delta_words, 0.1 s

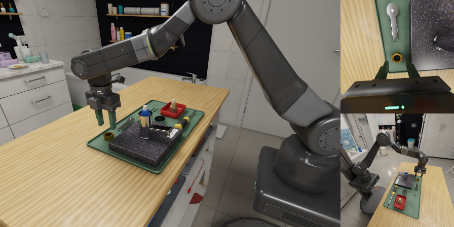R -218 352 575, 0 100 0, 89 0 -45, 47. Base. Camera 419, 1 47 88, 100 -3 0

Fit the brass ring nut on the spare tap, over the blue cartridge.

R down 9 B500500500
